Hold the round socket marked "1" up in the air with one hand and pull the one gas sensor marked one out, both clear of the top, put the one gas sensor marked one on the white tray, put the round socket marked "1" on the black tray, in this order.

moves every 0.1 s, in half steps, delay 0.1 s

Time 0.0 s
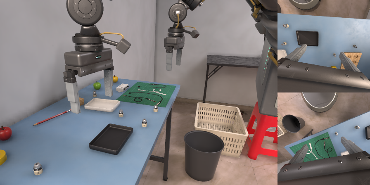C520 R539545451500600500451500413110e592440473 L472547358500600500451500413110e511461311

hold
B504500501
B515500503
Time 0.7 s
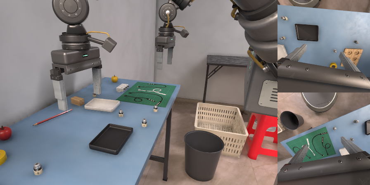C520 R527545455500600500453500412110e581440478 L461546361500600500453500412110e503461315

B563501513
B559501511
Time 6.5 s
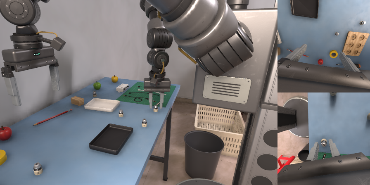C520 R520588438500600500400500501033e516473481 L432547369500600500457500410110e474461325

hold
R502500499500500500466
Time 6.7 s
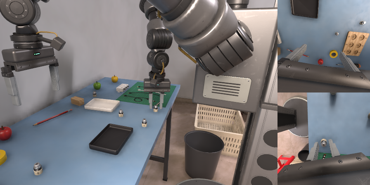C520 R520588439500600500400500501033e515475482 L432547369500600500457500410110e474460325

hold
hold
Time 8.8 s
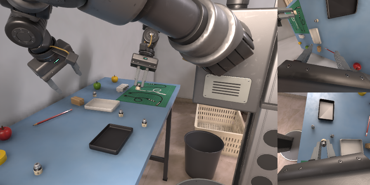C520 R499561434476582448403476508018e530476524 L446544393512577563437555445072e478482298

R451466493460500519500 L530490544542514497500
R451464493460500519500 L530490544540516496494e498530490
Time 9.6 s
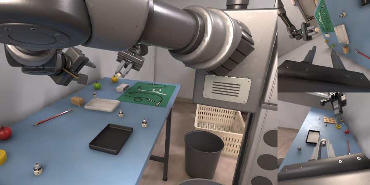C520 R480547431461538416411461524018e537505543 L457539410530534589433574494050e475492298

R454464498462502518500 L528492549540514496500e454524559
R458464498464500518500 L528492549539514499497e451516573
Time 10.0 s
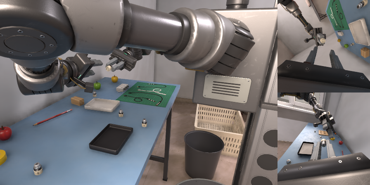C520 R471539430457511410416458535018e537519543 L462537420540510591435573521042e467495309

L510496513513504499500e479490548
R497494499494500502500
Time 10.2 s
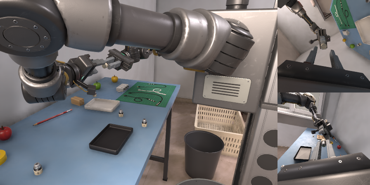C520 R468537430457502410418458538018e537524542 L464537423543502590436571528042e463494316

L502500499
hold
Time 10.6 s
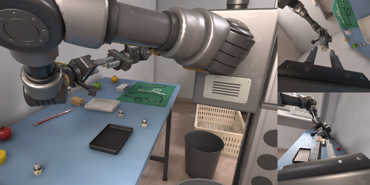C520 R468537430457500410418458539018e537526541 L465537423543500590436571531042e462493319

L511500521500500500492e492492523
L514500529e490488533
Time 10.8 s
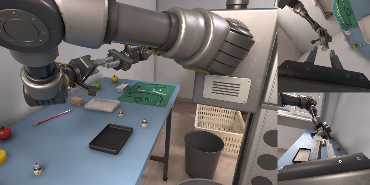C520 R468537430457500410418458539018e537525541 L465537424543500590436571531042e462494319

L513498525e491488530
L507500517
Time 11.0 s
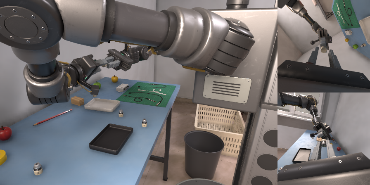C520 R468537430457500410418458539018e537525541 L466537427543500590436571531034e460492322

hold
L500500500
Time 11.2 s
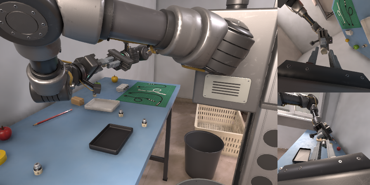C520 R468537430457500410418458539018e537525541 L467537429543500590436571531034e460492325

L500498500500500500466
hold
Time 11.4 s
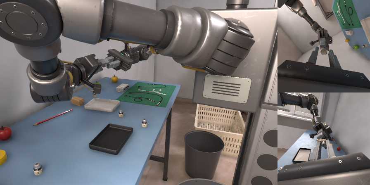C520 R468537430457500410418458539018e537525541 L467537429543500590436571531034e460492325

hold
R500500500
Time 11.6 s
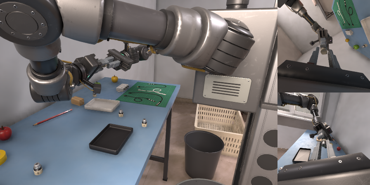C520 R468537430457500410418458539018e537525541 L467537429543500590436571531023e460492325

hold
hold
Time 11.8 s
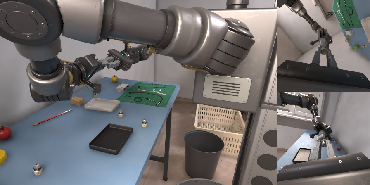C520 R468537430457500410418458539018e537525541 L467537429543500590436571531019e460492325

R502500506
R505500511
R506500515
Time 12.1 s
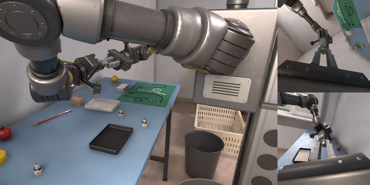C520 R468537430457500410418458539018e537525541 L467537429543500590436571531019e460492325

R508500518 L498500496
R514500527
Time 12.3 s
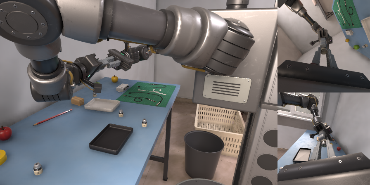C520 R468537431457500410418458539018e537525542 L467536429543500590436571531019e460492325

R518500536
R518500536e526488524
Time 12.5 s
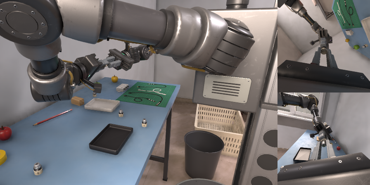C520 R469537433457500410418458539018e539525544 L467537429543500590436571531019e460492325

R515500530e521488519
R511500519e514492512
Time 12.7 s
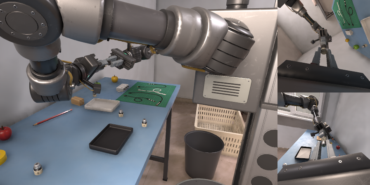C520 R471537436457500410418458539018e542525546 L467537429543500590436571531019e460492325

Re510500509
hold
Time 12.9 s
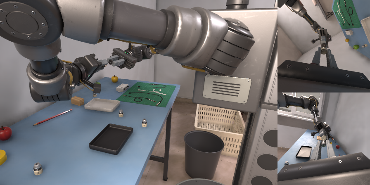C520 R472537439457500410418458539018e544523548 L467536429543500590436571531019e460492325

hold
R496506502509500496500 L503508492491500504500
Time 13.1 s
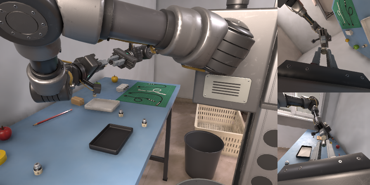C520 R472537439457500410418458539018e544524548 L467537429543500590436571531019e460492325

R494514502517500493500 L507516482482500508500
R492522501528500488500 L511522469471500514500
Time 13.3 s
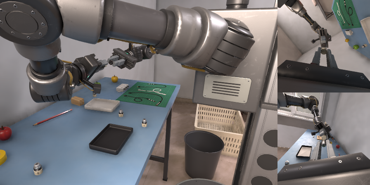C520 R472537439457502410418458538018e544523548 L467537428543501590436571530019e460491324

R492530501532500484500 L512528462466500517500
R491530504536500482500 L512532458462500518500
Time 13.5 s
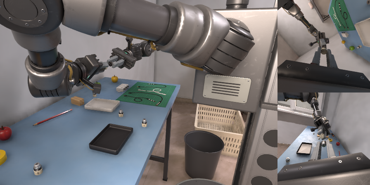C520 R471539439457510410416458535018e543519548 L468539426543511590433571523019e462486323

R490532507536500482500 L511534456460500519500e537432484
R491532508538500482500 L511532456460500519500e539436483
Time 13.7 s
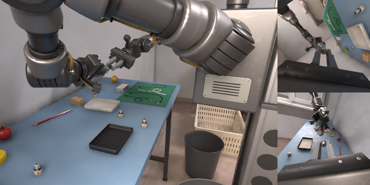C520 R470542439458523412414459530018e541512547 L469542422541524588429569515019e465478322

R492532508538500482500 L511532454460500519500e537448480
R492532506538502482500 L511532454460502519500e533454481
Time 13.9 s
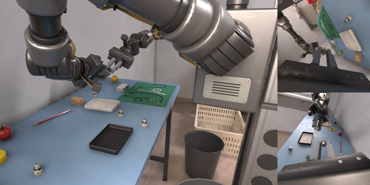C520 R469546440460536416411461525018e539506544 L470546417539538584425565505019e469472320

R492532508536500482500 L513532453460502519500e531464480
R492532508538500482500 L511530454460502519500e529468486
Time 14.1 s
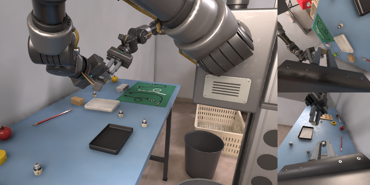C520 R468549441463548421409463520018e536499541 L471549413537551578421561497019e472468318

R491530510538500482500 L511530454460500519500e525470493
R491530510538500482500 L510530452460500519500e521466504
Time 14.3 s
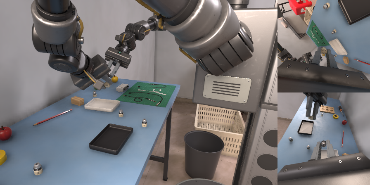C520 R468552442466560427407466516018e533493537 L473552408534563570417555490019e475465316

R493530509536500482500 L510530452462500518500e515470509
R493530509536500482500 L510530452460500519500e511476510
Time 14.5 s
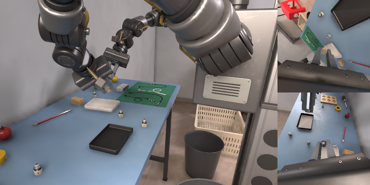C520 R467555443470570436405470512018e530487531 L474555404529573562414548483019e477462316

R492530512538500482500 L510528452460500519500e506484513
R492528512539500483500 L509526450460500519500e501486517
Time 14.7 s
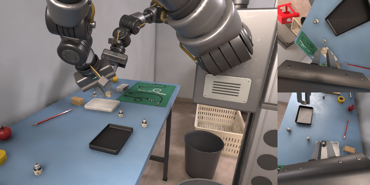C520 R466558443474579445404475508018e527483524 L474558399524582552411540478019e478460316

R494526511537500484500 L509526450462500518500e495490524
R494528511536500482500 L509528450462500518500e489494531
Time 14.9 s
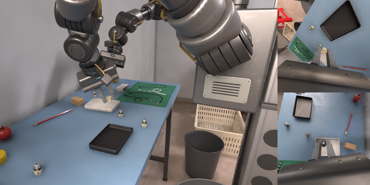C520 R465561445479587455402480505018e524479516 L475560394519590540409531473019e479459318

R492526512538500482500 L509526450460500519500e484496539
R492526512538500482500 L508524453461500517500e482494549
